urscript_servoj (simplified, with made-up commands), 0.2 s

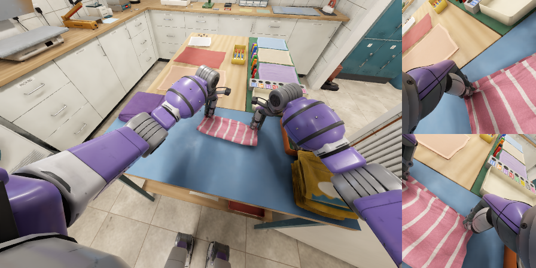R joints 64 26 -47 79 39 -80 39, 564 -138 21, -26 10 -96, 96 -4 -27, 0, tips 15 45 123, 23 51 126, 4 50 126, -13 47 122. L joints 68 6 -36 58 24 -82 23, 599 69 21, -30 2 -95, -95 7 30, 0, tips 12 -44 125, 22 -48 125, 1 -51 127, -13 -47 122. Torso joints 496. Base. Camera 121 16 501, 58 13 -80, 21 -98 0
right: servoj([1.1200, 0.4596, -0.8173, 1.3786, 0.6824, -1.3876, 0.6866])
right: rq_move(255)
right: set_thumb([0.015, 0.045, 0.123])
right: set_index([0.023, 0.051, 0.126])
right: set_middle([0.004, 0.050, 0.126])
right: set_ring([-0.013, 0.047, 0.122])
left: servoj([1.1912, 0.1000, -0.6370, 1.0177, 0.4201, -1.4321, 0.4013])
left: rq_move(255)
left: set_thumb([0.012, -0.044, 0.125])
left: set_index([0.022, -0.048, 0.125])
left: set_middle([0.001, -0.051, 0.127])
left: set_ring([-0.013, -0.047, 0.122])
set_torso([0.496])
set_base([0.000, 0.000, 0.0000])

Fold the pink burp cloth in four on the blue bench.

right: servoj([1.1162, 0.4563, -0.8638, 1.4300, 0.5621, -1.3903, 0.7472])
right: rq_move(250)
right: set_thumb([0.015, 0.034, 0.123])
right: set_index([0.022, 0.058, 0.125])
right: set_middle([0.004, 0.061, 0.125])
right: set_ring([-0.013, 0.063, 0.122])
left: servoj([1.1378, 0.1323, -0.6445, 1.1227, 0.3765, -1.3836, 0.4370])
left: rq_move(254)
left: set_thumb([0.015, -0.035, 0.124])
left: set_index([0.022, -0.059, 0.126])
left: set_middle([0.003, -0.061, 0.125])
left: set_ring([-0.013, -0.062, 0.123])
